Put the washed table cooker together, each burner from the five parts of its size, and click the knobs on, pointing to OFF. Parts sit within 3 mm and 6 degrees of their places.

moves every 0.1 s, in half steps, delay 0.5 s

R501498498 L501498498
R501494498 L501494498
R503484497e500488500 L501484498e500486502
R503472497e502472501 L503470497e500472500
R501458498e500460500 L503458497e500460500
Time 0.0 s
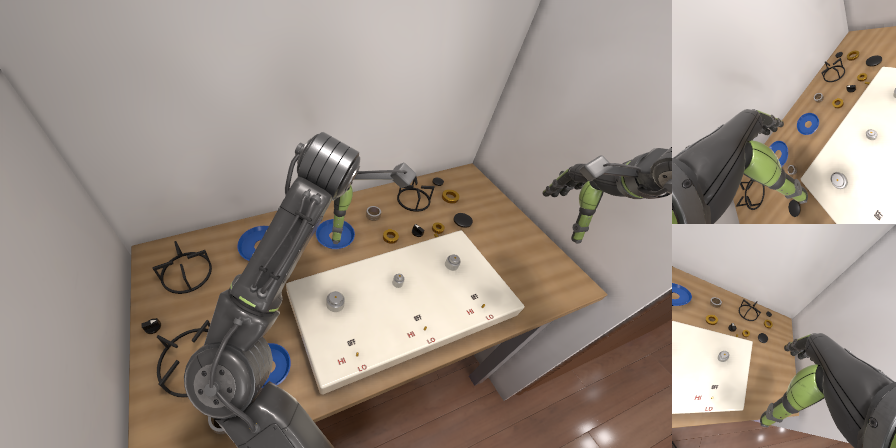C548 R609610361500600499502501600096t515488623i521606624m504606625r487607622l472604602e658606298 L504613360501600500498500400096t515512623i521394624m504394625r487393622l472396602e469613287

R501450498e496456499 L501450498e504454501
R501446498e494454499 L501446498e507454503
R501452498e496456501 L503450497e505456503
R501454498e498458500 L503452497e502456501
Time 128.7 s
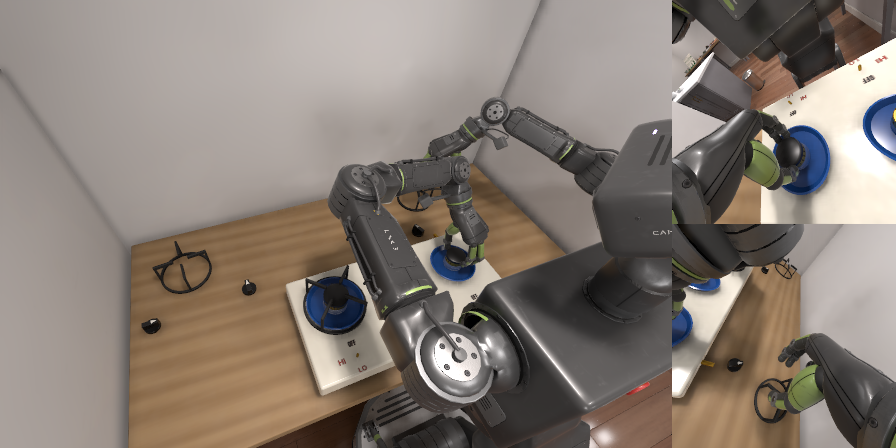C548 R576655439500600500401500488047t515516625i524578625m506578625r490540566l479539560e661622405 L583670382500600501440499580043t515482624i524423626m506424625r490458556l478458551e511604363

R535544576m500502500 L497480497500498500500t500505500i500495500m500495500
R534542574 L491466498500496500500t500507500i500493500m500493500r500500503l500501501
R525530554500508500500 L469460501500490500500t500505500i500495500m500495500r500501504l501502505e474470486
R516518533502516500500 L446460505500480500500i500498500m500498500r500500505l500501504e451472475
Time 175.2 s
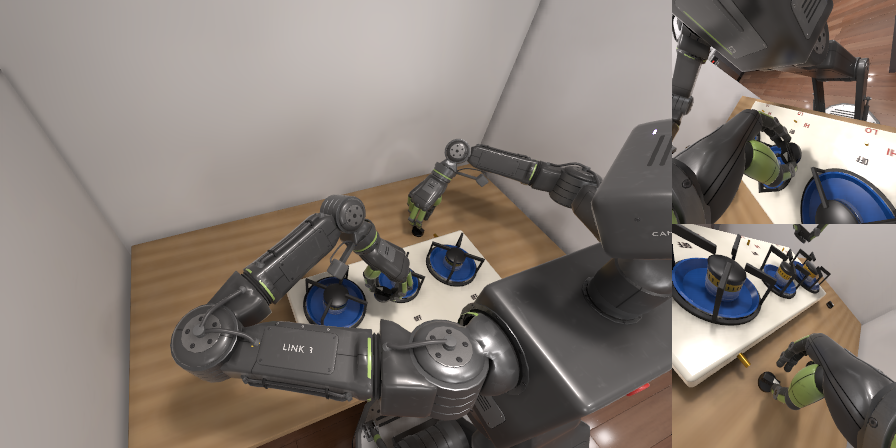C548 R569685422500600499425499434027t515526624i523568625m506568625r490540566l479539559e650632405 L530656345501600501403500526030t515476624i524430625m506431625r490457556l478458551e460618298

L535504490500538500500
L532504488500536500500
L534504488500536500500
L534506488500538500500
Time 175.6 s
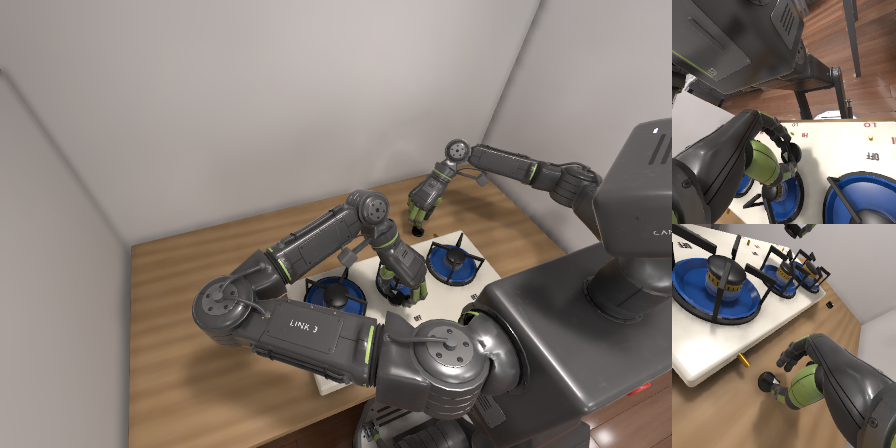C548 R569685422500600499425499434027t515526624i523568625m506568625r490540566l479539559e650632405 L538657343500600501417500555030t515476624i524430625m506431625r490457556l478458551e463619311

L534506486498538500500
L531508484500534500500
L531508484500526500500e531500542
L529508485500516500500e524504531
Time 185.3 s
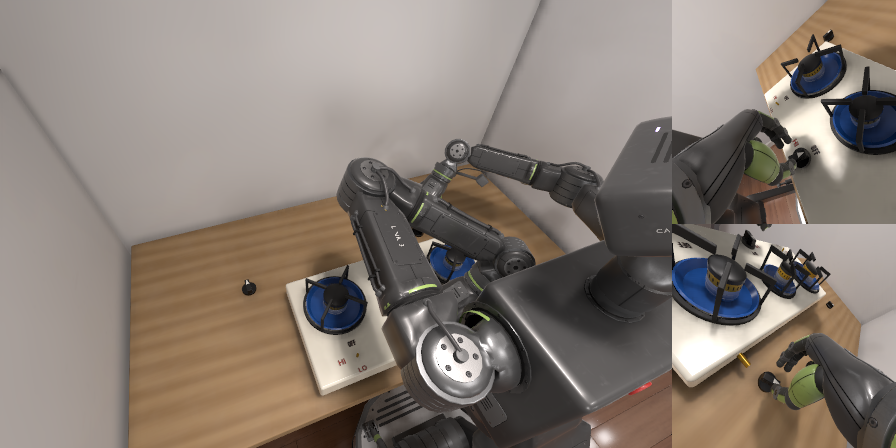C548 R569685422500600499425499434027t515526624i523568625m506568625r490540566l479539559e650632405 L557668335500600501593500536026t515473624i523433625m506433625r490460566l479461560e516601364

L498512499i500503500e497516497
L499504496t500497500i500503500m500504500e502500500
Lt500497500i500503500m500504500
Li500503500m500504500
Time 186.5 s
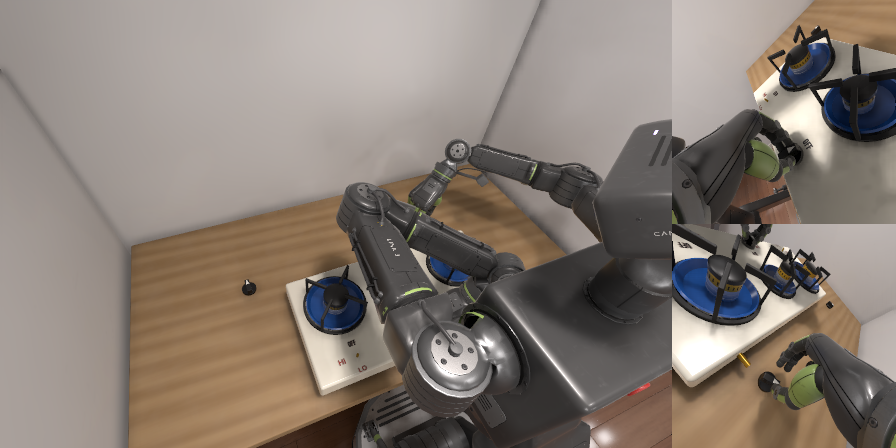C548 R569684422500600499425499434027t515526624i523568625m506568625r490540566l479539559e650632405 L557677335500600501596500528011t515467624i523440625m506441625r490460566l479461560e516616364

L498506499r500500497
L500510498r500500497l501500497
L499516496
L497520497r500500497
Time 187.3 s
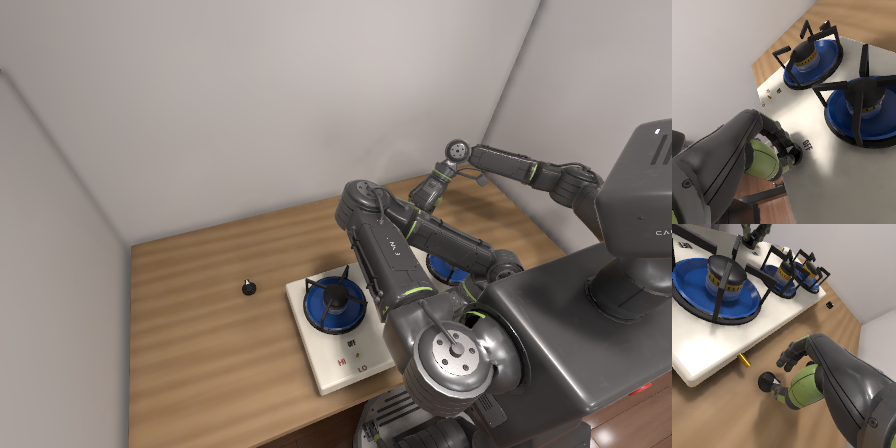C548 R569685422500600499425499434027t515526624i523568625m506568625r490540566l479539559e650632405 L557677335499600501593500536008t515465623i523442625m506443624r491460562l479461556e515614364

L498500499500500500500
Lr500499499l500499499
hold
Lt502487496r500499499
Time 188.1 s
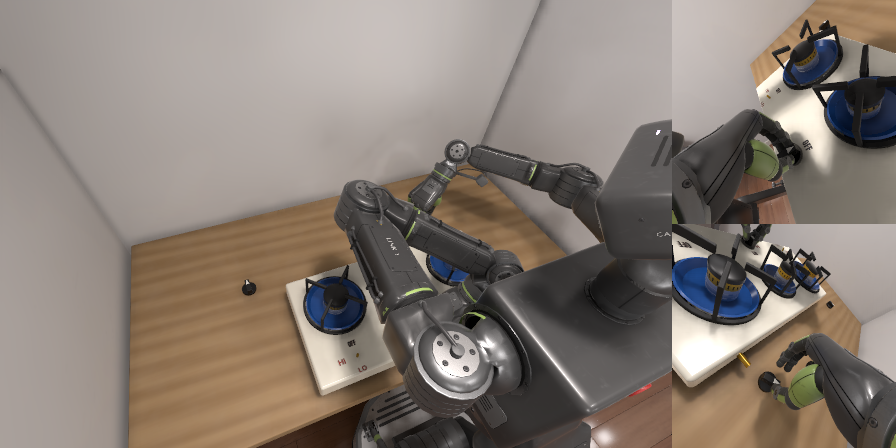C548 R569685422500600499425499434027t515526624i523568625m506568625r490540566l479539559e650633405 L557678335500600502594499535008t514465624i523442624m506443624r490459557l479460552e515614364

L498498499e504484501
L498496499i498514494r499499500
L498496499
hold
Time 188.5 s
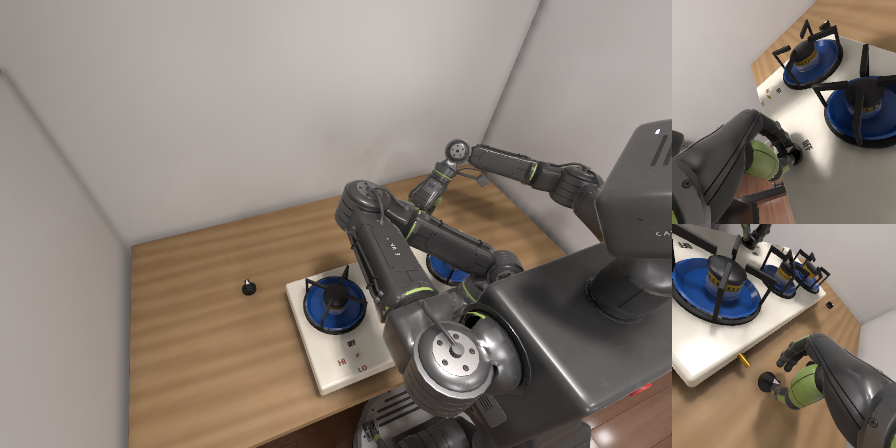C548 R569684422500600499425499434027t515526624i523568625m506568625r490540566l479539559e650632405 L557678335500600501594500535007t515465624i523442625m506443624r490458556l478458551e515614364

hold
Lt502481493i498508497m499509496
R497498497 Lt500498500i500501500m500501500
R497500497502498500500 L498496499t500502500i500498500m500498500
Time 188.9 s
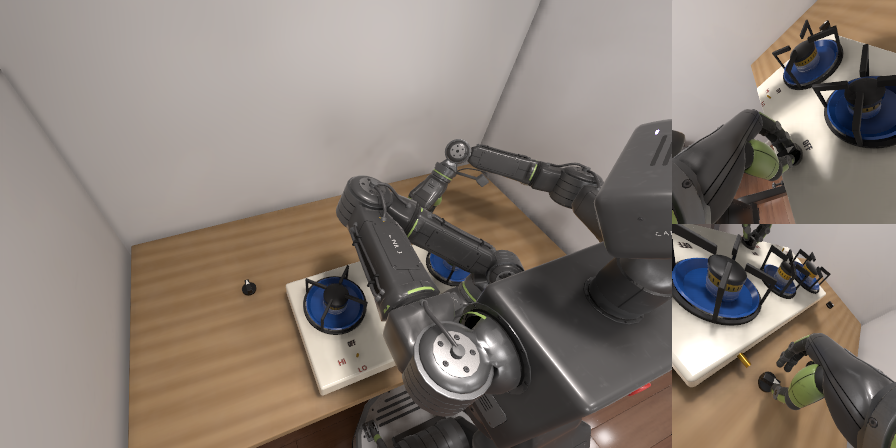C548 R569685422500600499425499434027t515526624i523568625m506568625r490540566l479539559e650632405 L557678335499600501594500535006t515464624i524443624m506444624r490458556l478458551e516612364

R497500497 L498492499t500504500i501496500m500496500
L500476498t500503499i500496499m500496499
L498458499500498500500i500497500m500497500e495456497
L492450500500490500500t500502500m500497500r500502502l500501502e484434492
L482452502500480500500i500499501r500501504l500501503e461442483
L469460507500466498500i500499501m500498501r500502506l501502505e435464470
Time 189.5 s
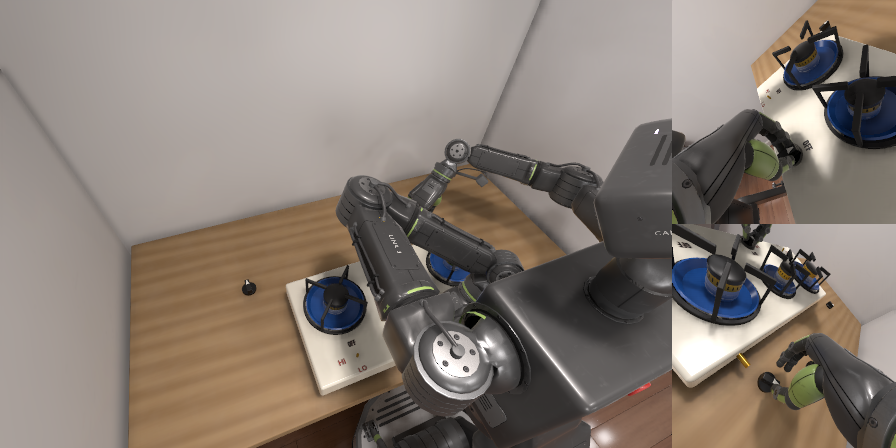C548 R569685422500600499425500433027t515526624i523568625m506568625r490540566l479539559e650632405 L557677335499600501594500535010t514466624i523442625m506442625r490457556l478458551e515612364

L459468510500456498500t501501501i500499501r500501504l500501503
L453474511500454500500i500499500r500500502l501502503e424474456
L451478512500454502500m500499500r500500502l501501503e431456451
L452480513500452500500e436464445
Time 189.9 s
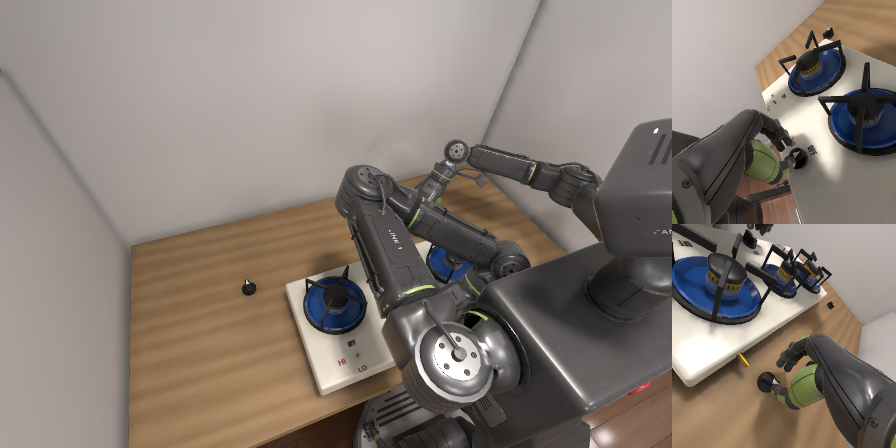C548 R569685422500600500426500433027t515526624i523568625m506568625r490540566l479539559e650632405 L556670336499600501592500538016t514469623i524438624m506438624r490457557l478458552e514603364

L452484513500452500500r500500502
L451488512500452500500r500500502l500500501
L449488512500452500500l500500501
L448488514500452500500
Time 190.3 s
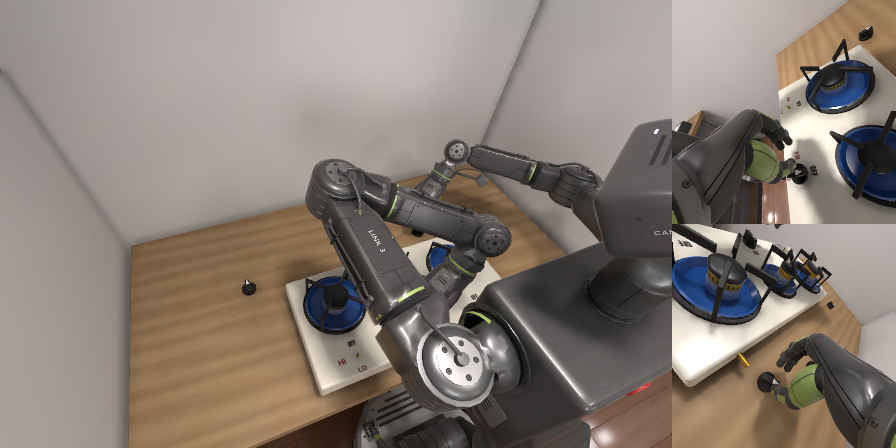C548 R569685422500600500426500433027t515526624i523568625m506568625r490540566l479539559e650632405 L549663338500600501580499560020t515471624i524436626m506436625r490459562l478460556e499596356

L450488514500452500500r500501501e453500441
L450490514500452502500e457496440
L449492512500452502500
L450492514500452500500
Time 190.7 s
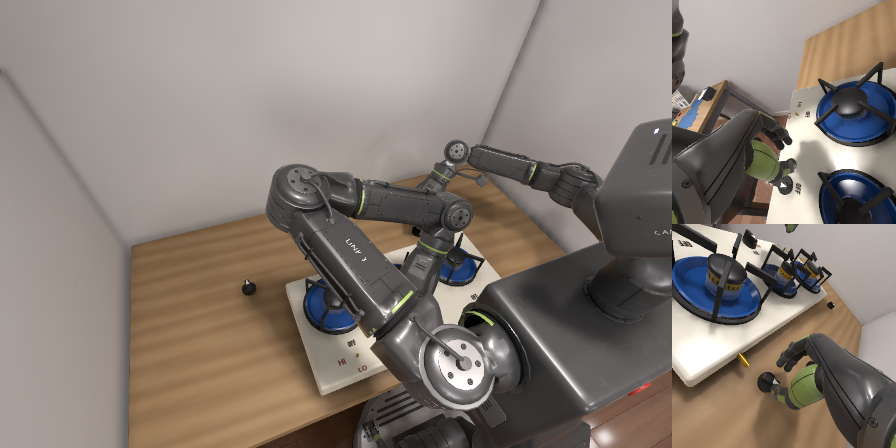C548 R569685422500600500426500433027t515526624i523568625m506568625r490540566l479539559e650632405 L538659341500600501550500587020t515471625i524436625m506436625r490459565l479461559e485592344

L450492514500454500500
L450492514500454500500
L452494513500452502500e478504452
L452494513500452502500e484500457
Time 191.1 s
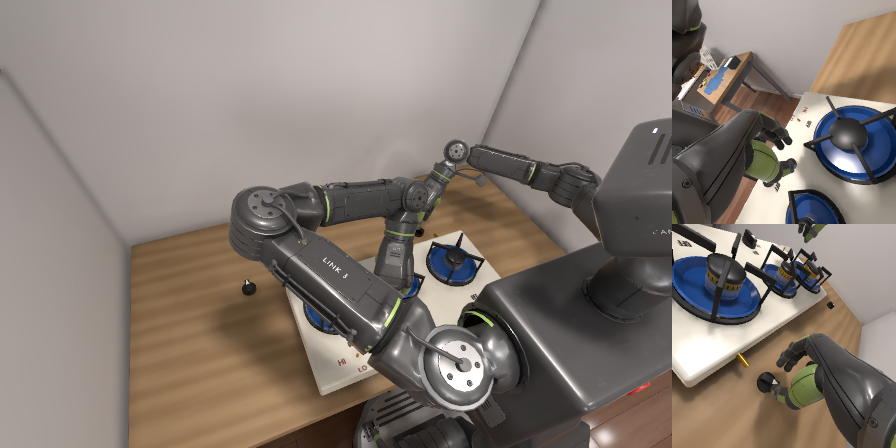C548 R568685422500600500426500433027t515526624i523568625m506568625r490540566l479539559e650632405 L526657345500600500516500599020t515471625i524436625m506436625r490460566l478461560e474592331

L452494513500452500500
L450494514500452500500
L450496514500452502500
L452494513500454502500
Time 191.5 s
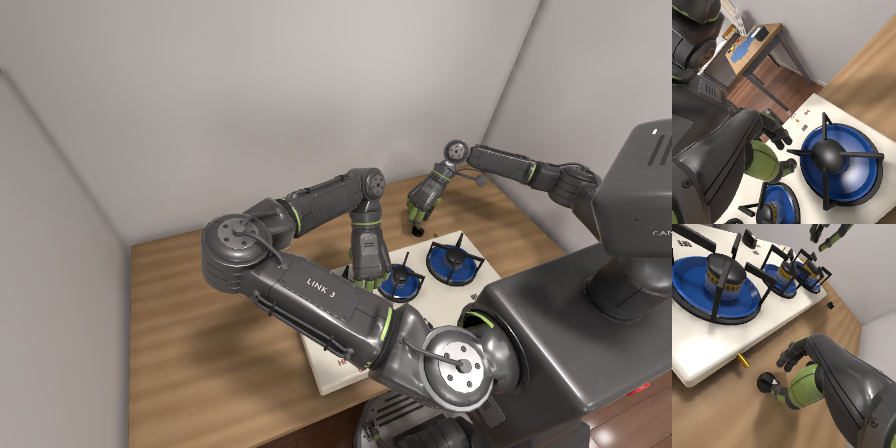C548 R568685422500600500426500433027t515526624i523568625m506568625r490540566l479539559e650632405 L515656348500600500480500598020t515471625i524436625m506436625r490460566l478461560e467595319

L452494513500454500500
L452496513500452500500
L450496514500452502500
L450496514500452502500
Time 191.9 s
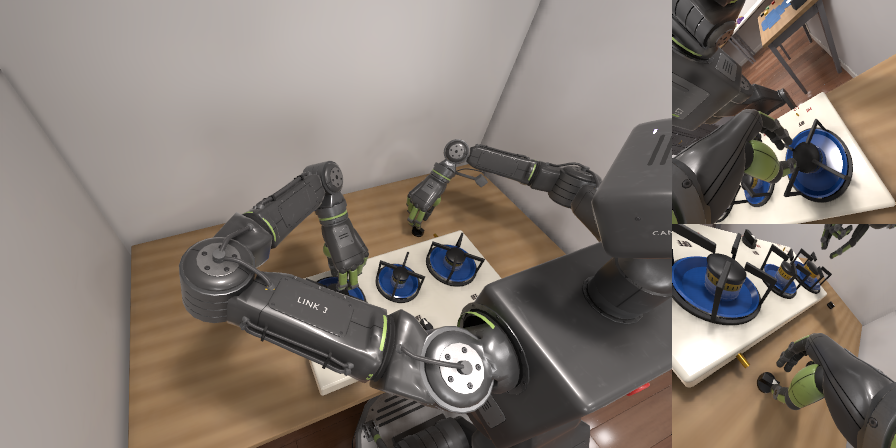C548 R568685422500600500426500433027t515526624i523568625m506568625r490540566l479539559e650632405 L506655351500600500450500587020t515471625i524436625m506436625r490460566l478461560e463596309

L452496515500452500500
L452496515500452500500
L452496513500454502500
L452496513502454501500
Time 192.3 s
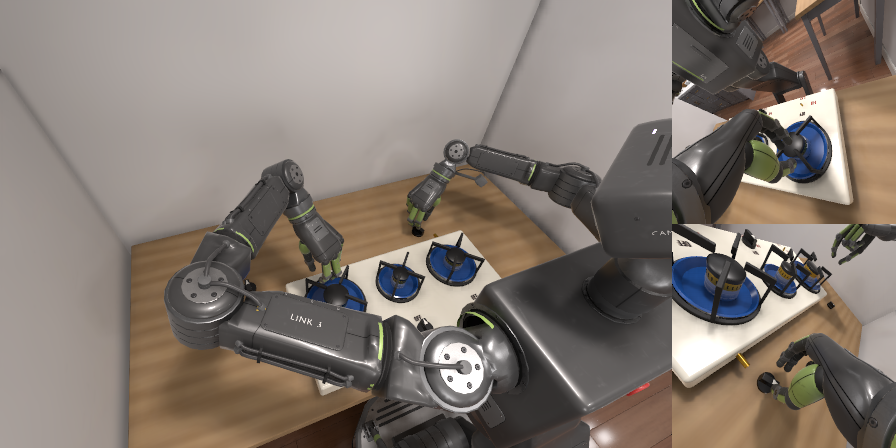C548 R568685422500600500426500433027t515526624i523568625m506568625r490540566l479539559e650632405 L493654355500600500420500560020t515471625i524436625m506436625r490460566l478461560e461598301

L452496513502452500500e499496486
L452496513500452500500e499498488
L452496515500452502500e499502488
L452498513500452502500
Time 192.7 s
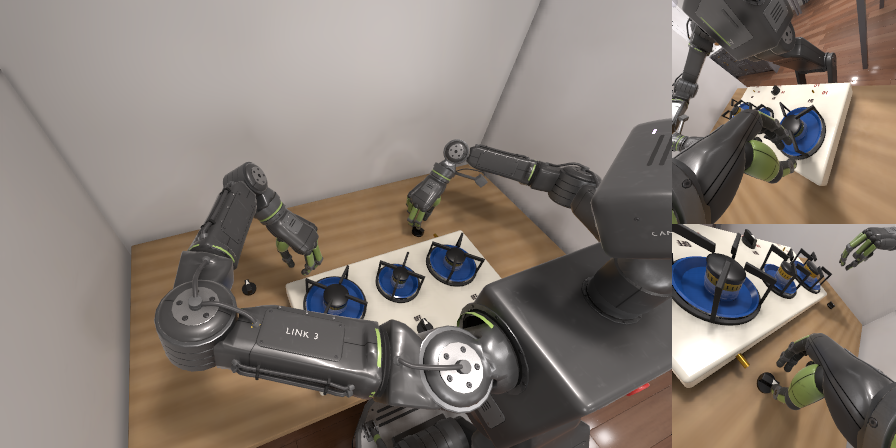C548 R568685422500600500426500433027t515526624i523568625m506568625r490540566l479539559e650632405 L482654359501600499404501528020t515471625i524436625m506436625r490460566l478461560e460601296

L452496513500452502500
L452496515500452500500
L452498515500454500500
L456498513500464502500
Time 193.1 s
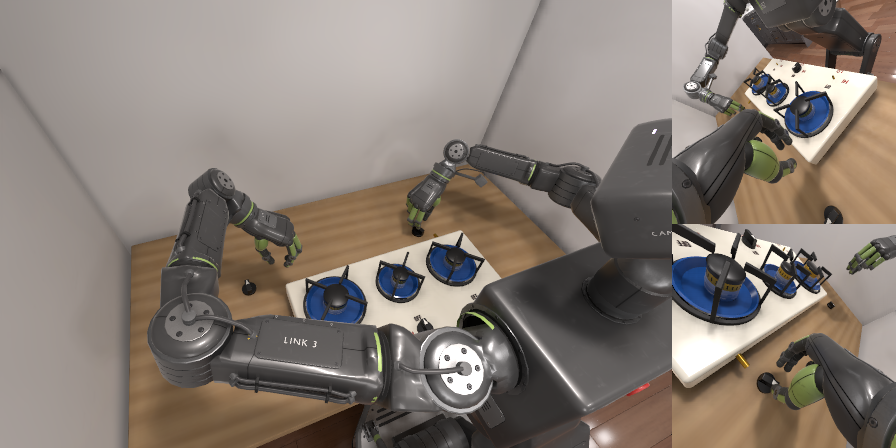C548 R568685422500600500426500433027t515526624i523568625m506568625r490540566l479539559e650632405 L471653362501600500400501493020t515471625i524436625m506436625r490460566l478461560e460601292

L462498511500474502500
L469496509
L479496507500496500500
L491496504
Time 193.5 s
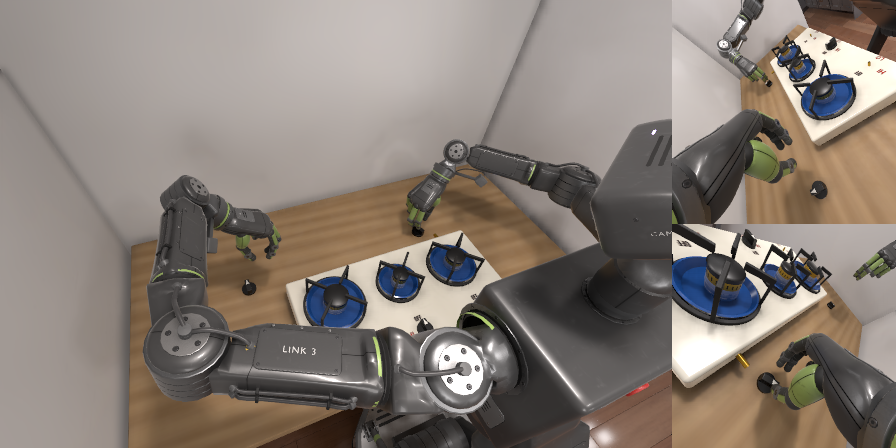C548 R568685422500600500426500433027t515526624i523568625m506568625r490540566l479539559e650632405 L461653365501600500408501462020t515471625i524436625m506436625r490460566l478461560e459602288

L498498500500500502500
hold
hold
L503496497
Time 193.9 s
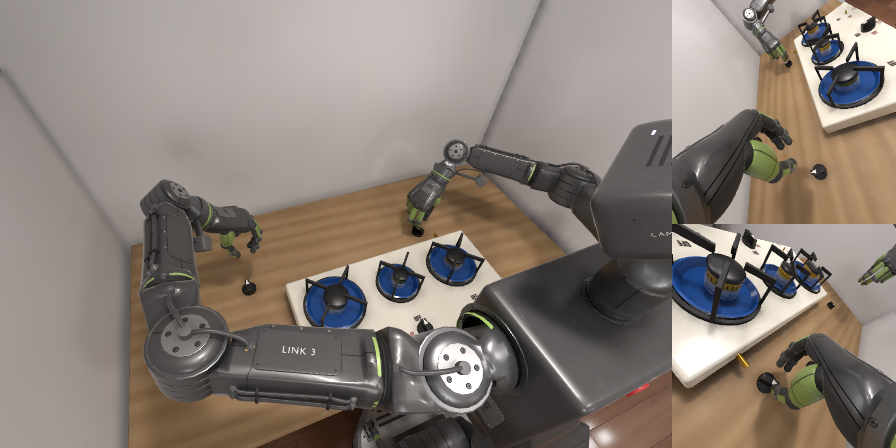C548 R568685422500600500426500433027t515526624i523568625m506568625r490540566l479539559e650632405 L452653368501600500420501440020t515471625i524436625m506436625r490460566l478461560e459603289

hold
hold
R504498499 L506496499
hold
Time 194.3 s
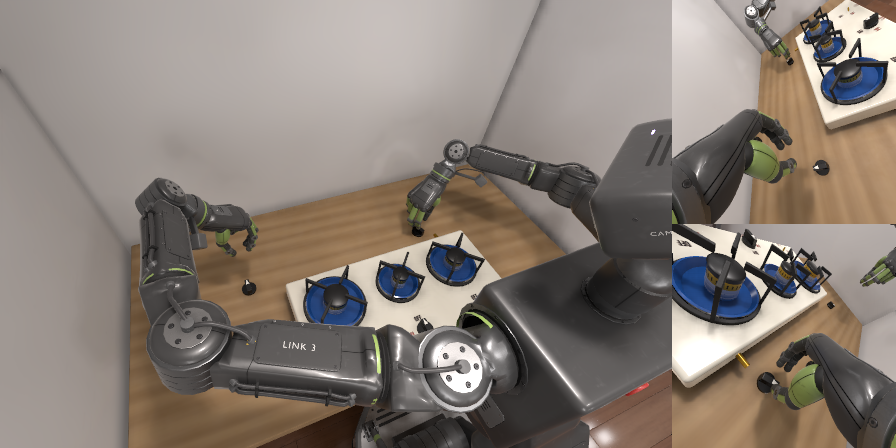C548 R568685422500600500426500433027t515526624i523568625m506568625r490540566l479539559e650632405 L449653369501600500420501440020t515471625i524436625m506436625r490460566l478461560e459603290

hold
hold
R502512500500502500500
R504526499
R504534499
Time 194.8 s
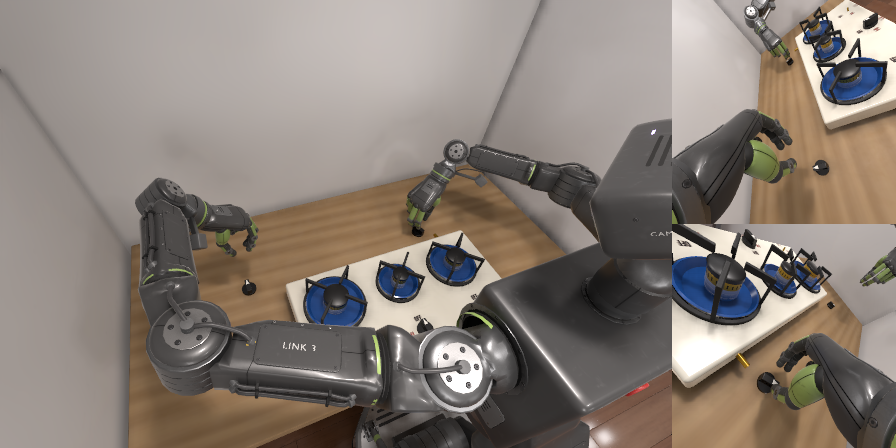C548 R568685422500600500426500433027t515526624i523568625m506568625r490540566l479539559e650632405 L449653369501600500420501440020t515471625i524436625m506436625r490460566l478461560e459603290

R504532499t500505500i500496500m500496500
R502524500
R502514500t500505500i500496500m500496500
Rt500504500i500496500m500496500
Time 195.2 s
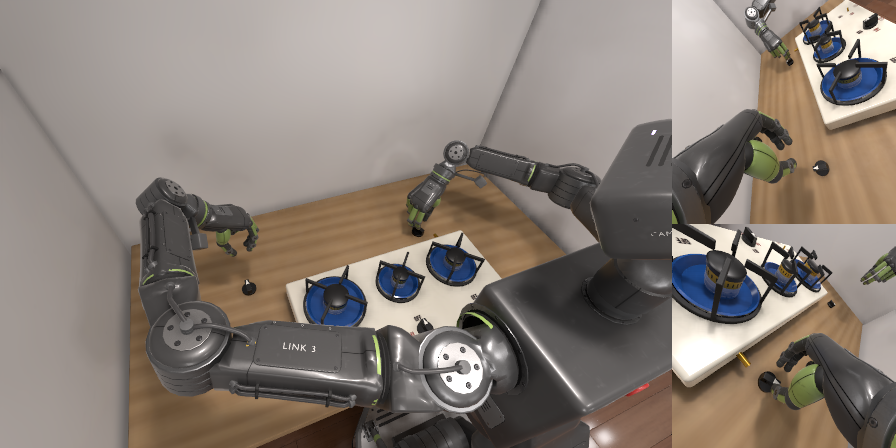C548 R568687422501600500425500434027t515526624i523568625m506568625r490540566l479539559e650633405 L449653369501600500420501440020t515471625i524436625m506436625r490460566l478461560e459602290

Rt500504500i500496500m500496500
Rt500504500i500496500m500496500
Rt500504500i500496500m500496500
Rt500504500i500496500m500496500
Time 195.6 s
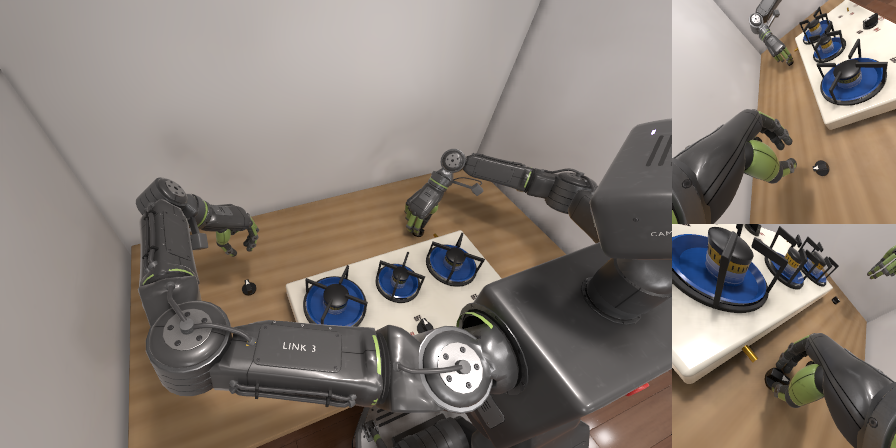C548 R569693422501600499425500434019t515530624i524564625m506565625r490540566l479539559e649636404 L449653369501600500420501440020t515471625i524436625m506436625r490460566l478461560e459603290

Rt500503499i500499500m500499500
Rt501508497i499497498m500498498r500500498l500501499
Rt501514495i499495498m500495497r500500497l501500497
Ri499494498
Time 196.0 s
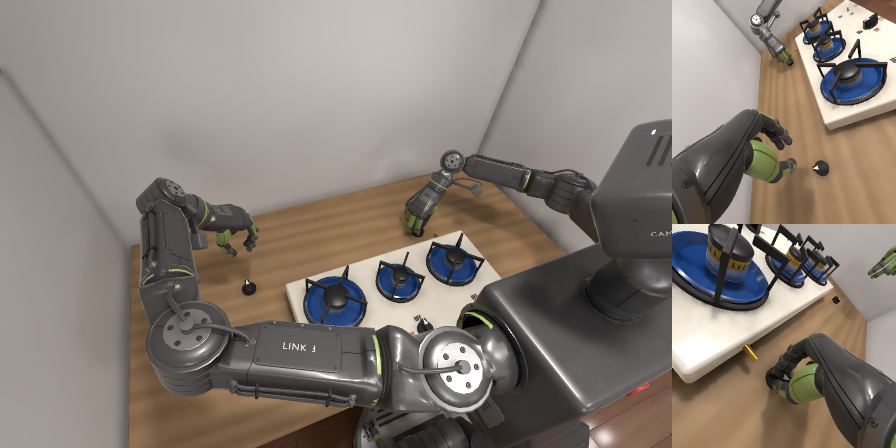C548 R569693422500600500425500434011t515534624i524560625m506561625r490540566l479539559e649637404 L449653369501600500420501440020t515471625i524436625m506436625r490460566l478461560e459603290

Ri499493498m499494498r500500497l501501497
Rr500500497l501500498 Le499516502
Rl500500498
Rr500500497l500500498 L501498498e499522502
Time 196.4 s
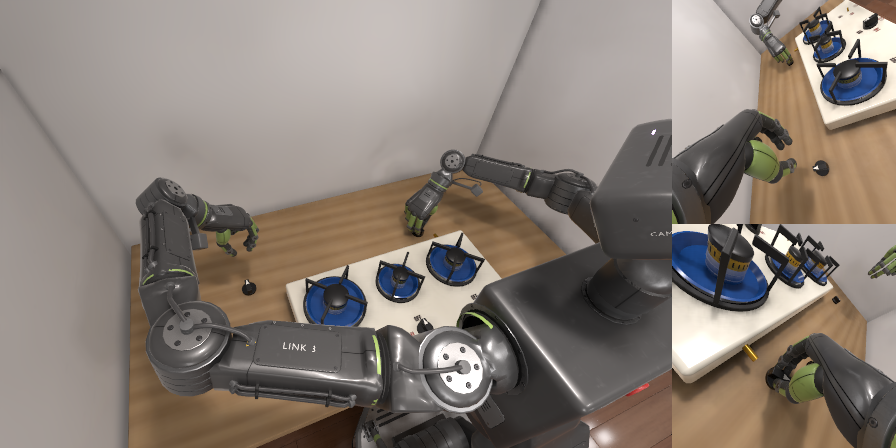C548 R569693422500600500425500434009t515535624i524559625m506559625r490540565l479539559e649637404 L449653369501600500420501440020t515471625i524436625m506436625r490460566l478461560e459603290

Le499530502
Rt502513496r500501497l500501498
Re494500501 Le499522506
Re494500501 Le500526508
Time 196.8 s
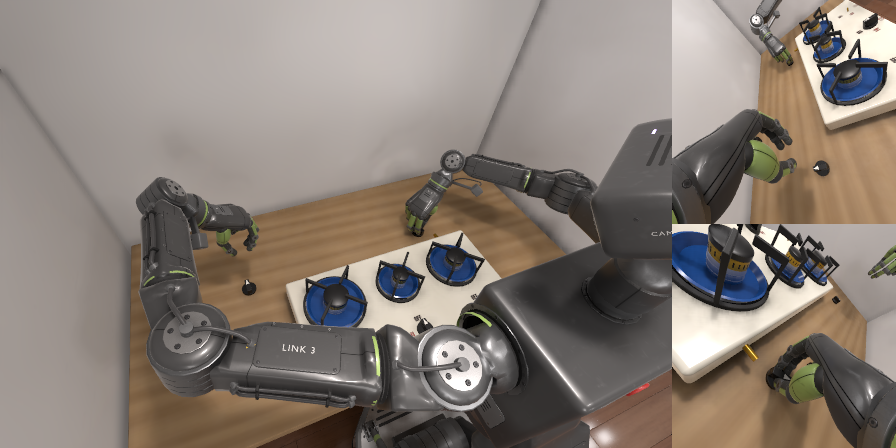C548 R569693422500600500425500434007t515536624i524559625m506559625r490540561l479540555e649637404 L449653369501600500420501440020t515471625i524436625m506436625r490460566l478461560e459604290

Rr500501499l500501499 Le502526510
Le502526508
hold
Rm500494497r499501499l500501499 Le502520508
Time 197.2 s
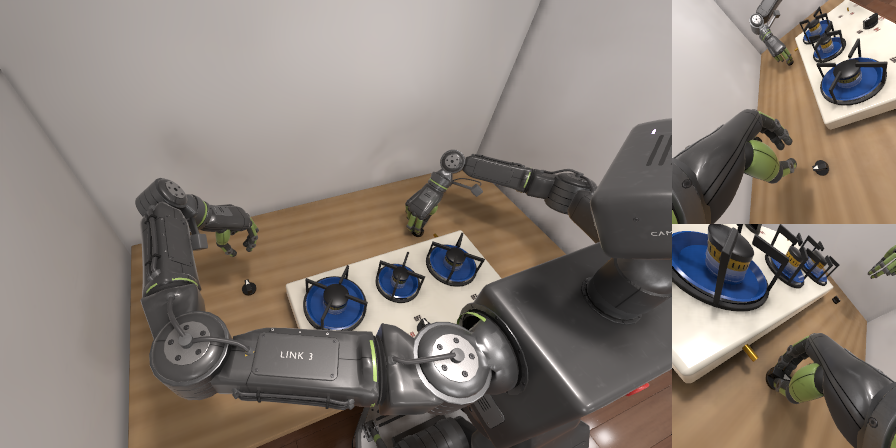C548 R569693422500600500425500434007t515536624i524559625m506559625r490540558l479540553e649637404 L449653369501600500420501440020t515471625i524436625m506436625r490460566l478461560e459608290

R503498497
hold
hold
hold
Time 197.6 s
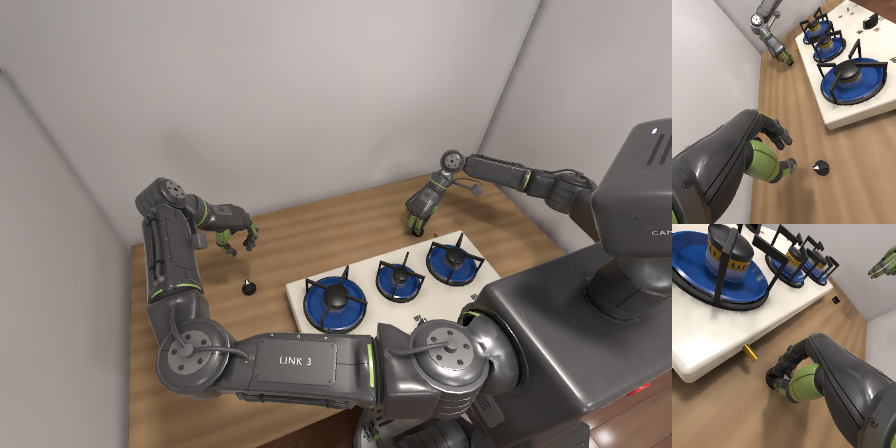C548 R569693422500600500425500434007t515536624i524559625m506559625r490541557l478541552e649636404 L449653369501600500420501440020t515471625i524436625m506435625r490460566l478461560e459614291

L504496499
Le500514510
Le503528512
R502498500 Le503530514
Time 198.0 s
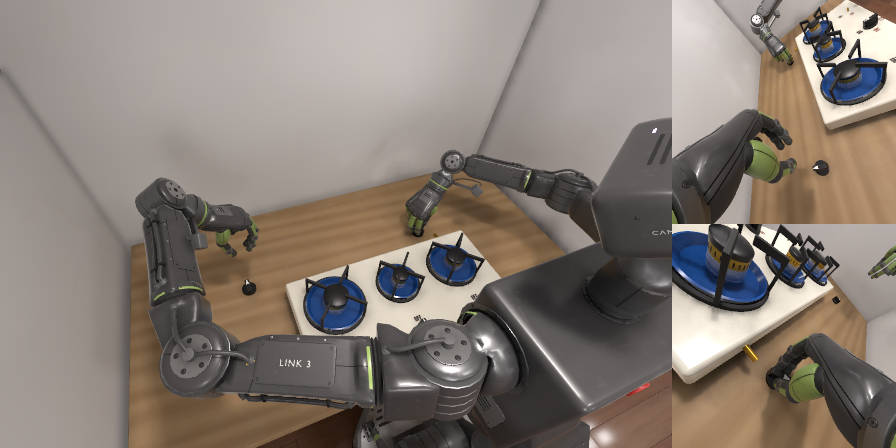C548 R569693422500600500425500434007t515536624i524559625m506559625r490542556l478542551e649636404 L449653369501600500420501440020t515471625i524436625m506435625r490460566l478461560e459616291

Le503526514
Le504526516
Le506528515
L504496499e507530519
Le507530523
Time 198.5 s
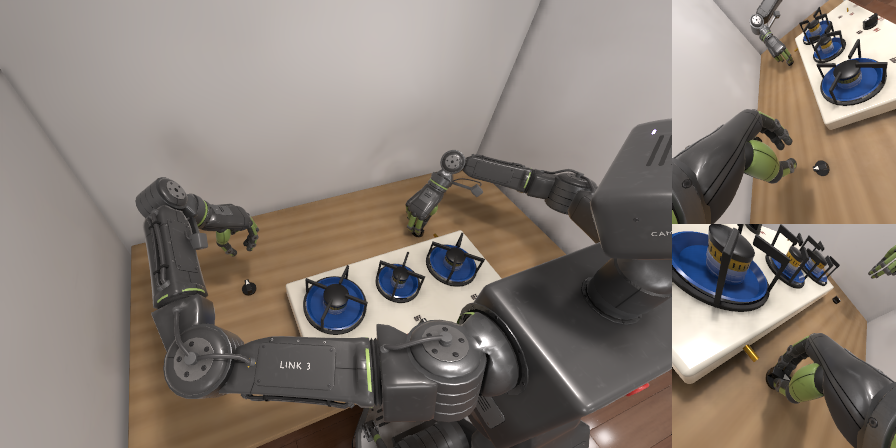C548 R569693422500600500425500434007t515536624i524559625m506559625r490542556l478542551e649637404 L449653369501600500420501440020t515471625i524436625m506435625r490460566l478461560e459619292

Le507528523
hold
hold
hold
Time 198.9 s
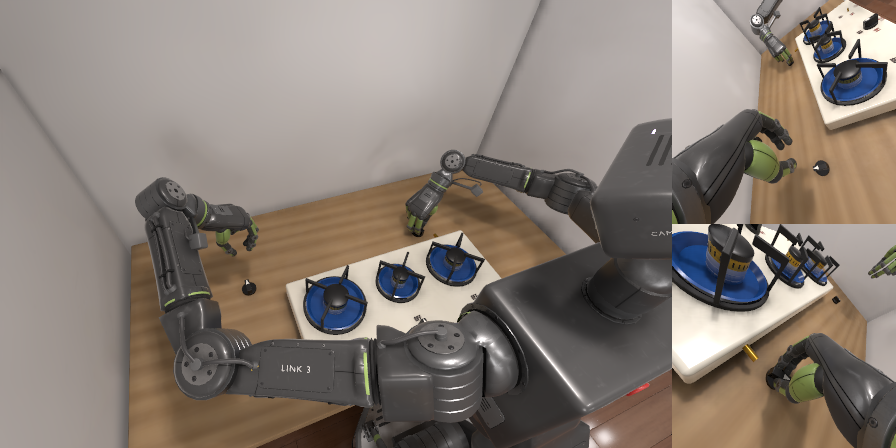C548 R569693422500600500425500434007t515536624i524559625m506559625r490542556l478542551e649637404 L449653369501600500420501440020t515471625i524436625m506436625r490460566l478461560e460625294

hold
R504484499 L509482502500496500500
R504468499 L516464508500490500500
R502450500 L536452522500482502500
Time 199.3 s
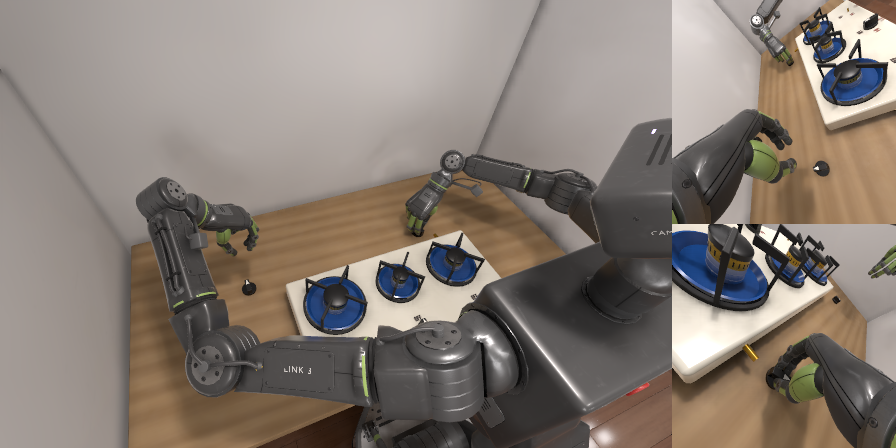C548 R569693422500600500425500434007t515536624i524559625m506559625r490542556l478542551e649637404 L449653369501600500420501440020t515471625i524436625m506435625r490460566l478461560e462630297

R503438497 L558448536500476502500
R503434497e500466510 L572450545500474500500
R502438500 L579454549500474500500
R502454500 L584462552502474500500
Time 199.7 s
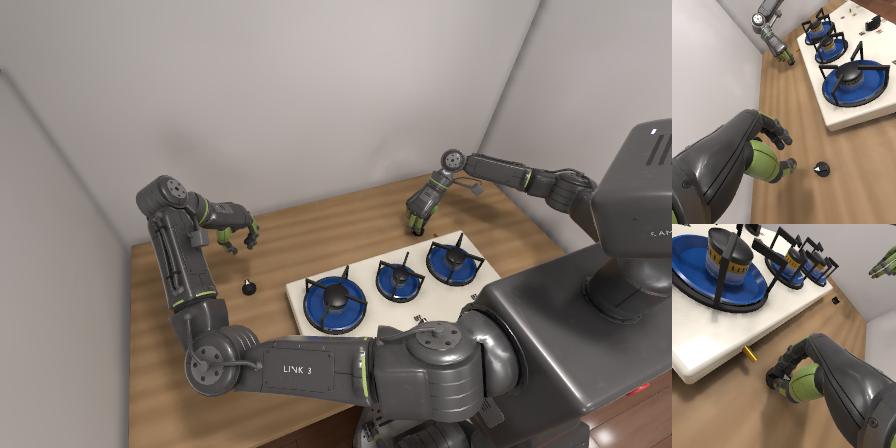C548 R569691422500600500425500434007t515536624i524559625m506559625r490542556l478542551e649636404 L450651370501600500421501438020t515471625i524436625m506435625r490460566l478461560e462630297

R501468498498500500500 L585466554502472500500
R503482497t500512496m500495498r500501499 L587468555500472500500
L587470555500474500500
L587472555502474500500
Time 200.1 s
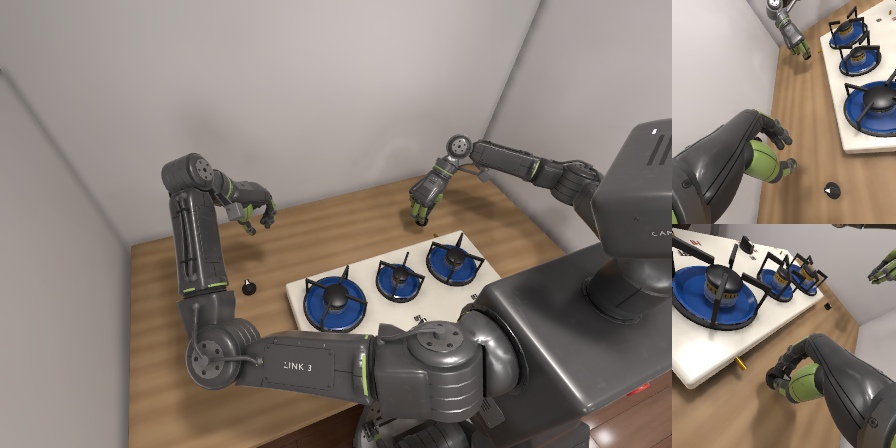C548 R569679422500600500425500434007t515536624i524559625m506559625r490542556l478542551e651631406 L462641378500600500433500426020t515471625i524436625m506435625r490460566l478461560e462629299

L584474552502474500500
L577478546500476500500
L562482537500480500500
L545486526
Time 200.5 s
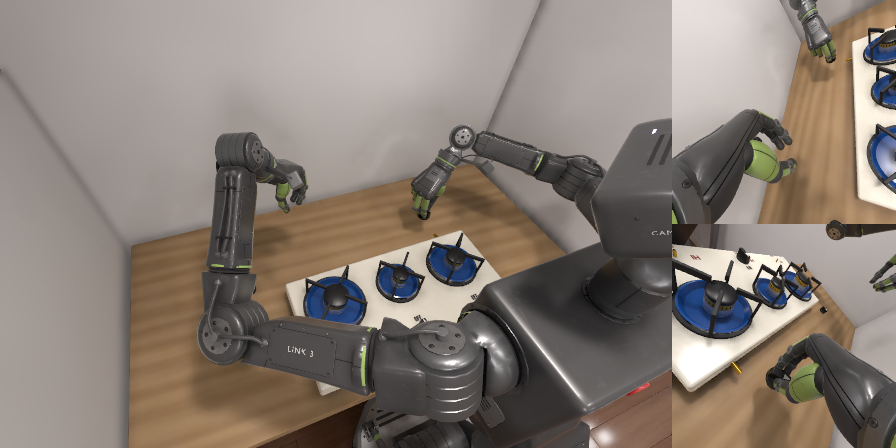C548 R569673422500600499425500434007t515536624i524559625m506559625r490542556l478542551e651628406 L478635388500600500447500415020t515471625i524436625m506435625r490460566l478461560e463629308

L528492516502496500500
L514496505
L504496499
hold
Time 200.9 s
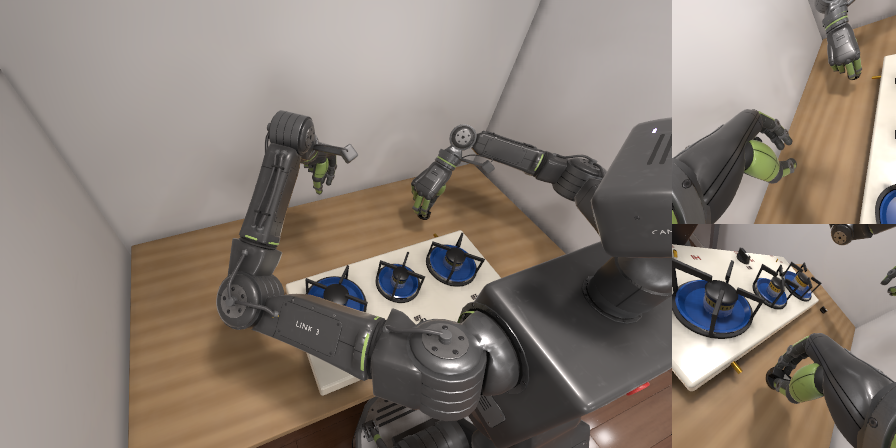C548 R569673422500600499425500434007t515536624i524558625m507559625r490543556l478542551e651627406 L497629400500600500466500406020t515471625i524436625m506435625r490460566l479461560e468627321

L501498498
hold
hold
Rt502512496 L500500498
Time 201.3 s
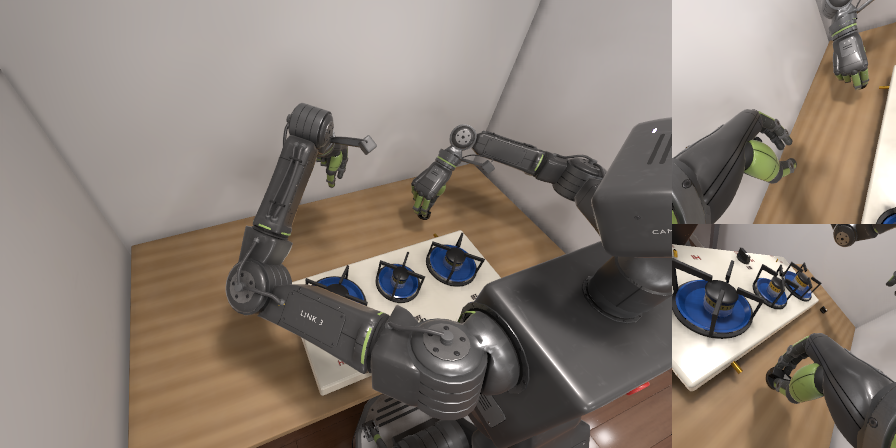C548 R569673422500600499425499434007t515536624i524558625m507559625r490543556l478542551e651627406 L502628404500600500469500405020t515471625i524436625m506435625r490460566l478461560e470626326

hold
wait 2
B499503500
B497511500
B493522500
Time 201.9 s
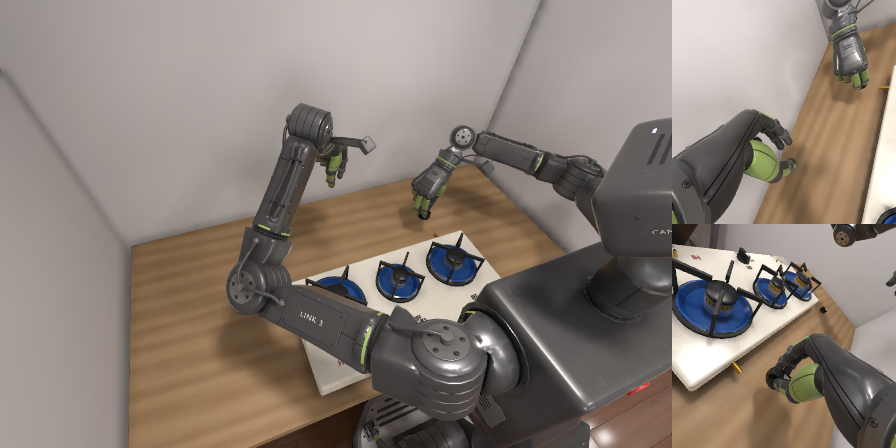C548 R569673422500600499425499434007t515536624i524558625m507559625r490543556l478542551e651627406 L502628404501600500469501405020t515471625i524436625m506435625r490460566l478461560e470626326

R494496493 B489533500
B485543500
B483551500
B482556500
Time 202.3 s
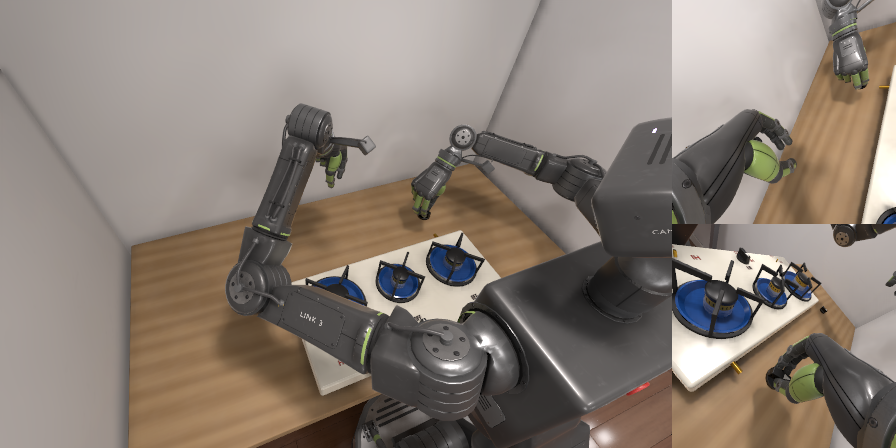C548 R569674422500600499425499434007t515536624i524558625m507559625r490543556l478542551e651627406 L502628404500600500469500405020t515471625i524436625m506435625r490460566l478461560e470626326

B482558500
B481558500
B482555500
B484549500
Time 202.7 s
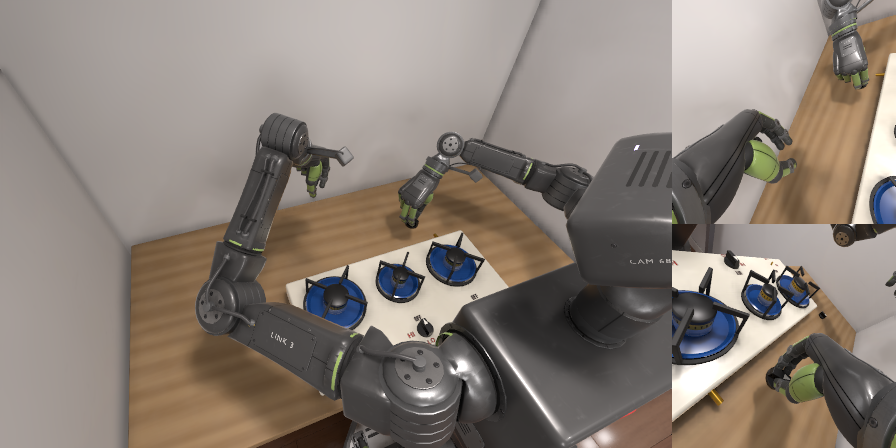C548 R556673411500600499425499434007t515536624i524558625m507559625r490543556l478542551e640627397 L489628393500600500469500405020t515471625i524436625m506435625r490460566l479461560e459626316

B487541500
B490532500
L509498504498500500500 B493522500
B497510500
